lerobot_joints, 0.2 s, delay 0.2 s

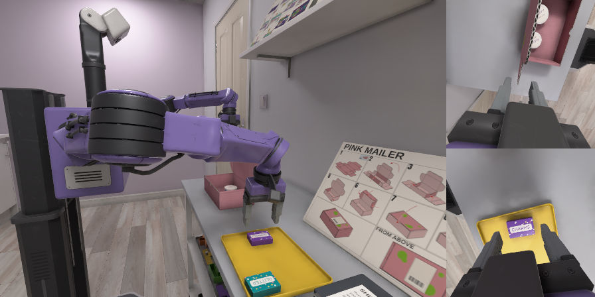R joints 118 70 54 104 -49 -84 -31, 489 -325 71, 2 21 -98, 99 -12 0, 74. L joints 116 33 72 74 -28 -108 -17, 583 167 231, 0 -14 -99, -100 0 0, 35. Torso joints 644. Base. Camera 212 -817 362, 32 93 -16, 95 -32 0
{"right_j1.pos": 117.7, "right_j2.pos": 69.7, "right_j3.pos": 53.7, "right_j4.pos": 104.1, "right_j5.pos": -48.8, "right_j6.pos": -84.3, "right_j7.pos": -30.8, "right_grip.pos": 79, "left_j1.pos": 116.4, "left_j2.pos": 33.1, "left_j3.pos": 72.4, "left_j4.pos": 74.3, "left_j5.pos": -27.6, "left_j6.pos": -107.9, "left_j7.pos": -16.7, "left_grip.pos": 38, "t1.pos": 644.0, "forward.pos": 0.0, "left.pos": 0.0, "turn_left.pos": 0.0}

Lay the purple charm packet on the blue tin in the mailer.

{"right_j1.pos": 116.4, "right_j2.pos": 69.8, "right_j3.pos": 53.2, "right_j4.pos": 103.9, "right_j5.pos": -50.2, "right_j6.pos": -82.3, "right_j7.pos": -32.2, "right_grip.pos": 79, "left_j1.pos": 116.4, "left_j2.pos": 33.1, "left_j3.pos": 72.4, "left_j4.pos": 74.2, "left_j5.pos": -27.6, "left_j6.pos": -107.9, "left_j7.pos": -16.7, "left_grip.pos": 38, "t1.pos": 643.9, "forward.pos": -0.1, "left.pos": 0.0, "turn_left.pos": 0.0}
